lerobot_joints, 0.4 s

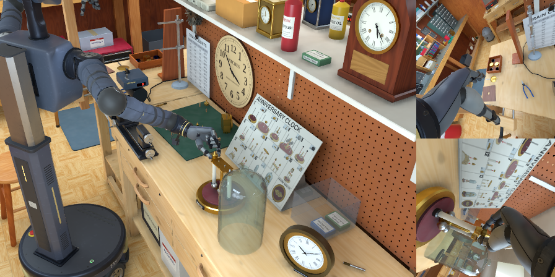R joints 84 129 -123 116 -9 -74 44, 89 -761 171, -58 -76 -29, 79 -61 0, 9, tips 14 28 125, 16 61 125, 6 44 67, -9 40 60, -21 40 54. L joints 110 43 -72 101 79 -98 56, 540 176 457, 0 0 -100, -100 0 0, 96, tips 15 12 123, 21 -106 124, 4 -106 125, -13 -107 122, -28 -104 102. Torso joints 714. Base. Camera -1114 -1381 1111, 74 40 -54, 48 -88 0
{"right_j1.pos": 83.8, "right_j2.pos": 129.3, "right_j3.pos": -122.6, "right_j4.pos": 116.0, "right_j5.pos": -9.2, "right_j6.pos": -73.9, "right_j7.pos": 43.7, "right_grip.pos": 9, "right_thumb_x.pos": 14.4, "right_thumb_y.pos": 28.2, "right_thumb_z.pos": 124.7, "right_index_x.pos": 15.5, "right_index_y.pos": 60.7, "right_index_z.pos": 124.9, "right_middle_x.pos": 6.3, "right_middle_y.pos": 43.6, "right_middle_z.pos": 67.5, "right_ring_x.pos": -9.4, "right_ring_y.pos": 39.8, "right_ring_z.pos": 59.6, "right_little_x.pos": -20.9, "right_little_y.pos": 39.5, "right_little_z.pos": 54.3, "left_j1.pos": 109.7, "left_j2.pos": 42.6, "left_j3.pos": -72.2, "left_j4.pos": 101.3, "left_j5.pos": 78.6, "left_j6.pos": -98.0, "left_j7.pos": 55.9, "left_grip.pos": 100, "left_thumb_x.pos": 15.1, "left_thumb_y.pos": 12.0, "left_thumb_z.pos": 123.1, "left_index_x.pos": 21.1, "left_index_y.pos": -105.7, "left_index_z.pos": 124.2, "left_middle_x.pos": 4.0, "left_middle_y.pos": -106.2, "left_middle_z.pos": 125.3, "left_ring_x.pos": -12.5, "left_ring_y.pos": -106.9, "left_ring_z.pos": 121.5, "left_little_x.pos": -28.1, "left_little_y.pos": -104.4, "left_little_z.pos": 102.2, "t1.pos": 714.1, "forward.pos": 0.0, "left.pos": 0.0, "turn_left.pos": 0.0}

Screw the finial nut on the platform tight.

{"right_j1.pos": 91.6, "right_j2.pos": 121.4, "right_j3.pos": -123.5, "right_j4.pos": 109.9, "right_j5.pos": 2.7, "right_j6.pos": -90.3, "right_j7.pos": 41.4, "right_grip.pos": 0, "right_thumb_x.pos": 18.9, "right_thumb_y.pos": 63.6, "right_thumb_z.pos": 109.7, "right_index_x.pos": 21.6, "right_index_y.pos": 31.5, "right_index_z.pos": 110.8, "right_middle_x.pos": 6.3, "right_middle_y.pos": 43.6, "right_middle_z.pos": 63.9, "right_ring_x.pos": -10.4, "right_ring_y.pos": 40.8, "right_ring_z.pos": 57.1, "right_little_x.pos": -21.0, "right_little_y.pos": 40.7, "right_little_z.pos": 51.8, "left_j1.pos": 109.7, "left_j2.pos": 42.6, "left_j3.pos": -72.2, "left_j4.pos": 101.5, "left_j5.pos": 78.6, "left_j6.pos": -98.1, "left_j7.pos": 56.1, "left_grip.pos": 100, "left_thumb_x.pos": 15.1, "left_thumb_y.pos": 12.0, "left_thumb_z.pos": 123.1, "left_index_x.pos": 21.1, "left_index_y.pos": -105.6, "left_index_z.pos": 124.2, "left_middle_x.pos": 4.0, "left_middle_y.pos": -106.2, "left_middle_z.pos": 125.3, "left_ring_x.pos": -12.5, "left_ring_y.pos": -106.9, "left_ring_z.pos": 121.5, "left_little_x.pos": -28.1, "left_little_y.pos": -104.4, "left_little_z.pos": 102.2, "t1.pos": 714.8, "forward.pos": 0.1, "left.pos": 0.0, "turn_left.pos": 0.0}
